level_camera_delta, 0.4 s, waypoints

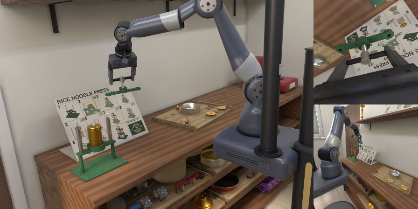R -171 258 1255, -18 92 35, -89 0 -45, 90. Base. Camera 597, -2 29 96, 100 7 0

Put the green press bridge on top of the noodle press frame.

R409516386500474501490 B500500500
